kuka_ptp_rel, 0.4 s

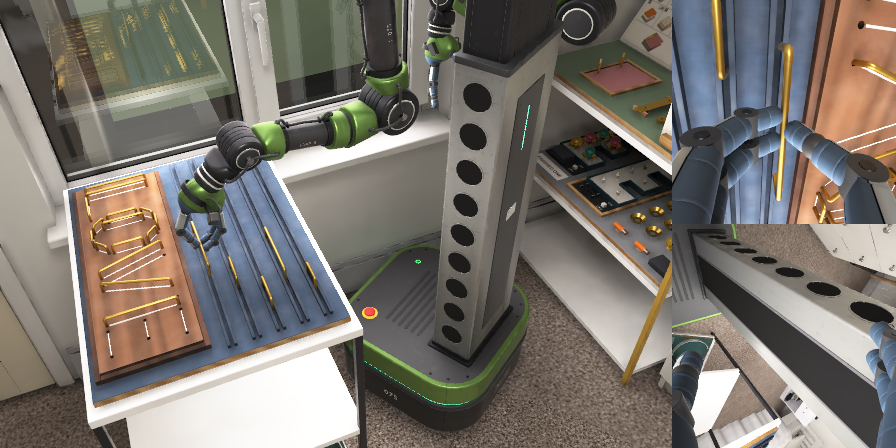R joints 0 -51 143 -160 92 3, 66 -145 911, -65 27 -71, -76 -20 62, 126, tips 0 -75 146, 12 74 147, -12 74 147. L joints 70 -14 116 11 -51 167, 239 592 862, 11 18 -98, 50 84 21, 1, tips 0 9 145, 12 -10 146, -12 -9 147. Torso joints 661. Base. Camera -614 1145 1754, 49 -56 -67, -78 -62 -5

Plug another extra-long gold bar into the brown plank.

R: PTP_REL {A1 -0.28, A2 0.02, A3 0.01, A4 -0.02, A5 -0.06, A6 0.28}
L: PTP_REL {A1 4.03, A2 9.89, A3 -6.70, A4 19.94, A5 -12.25, A6 -25.10}
L: GRIP(0.0)
L: SET_index({index_x 0.0, index_y 1.1, index_z -0.7})
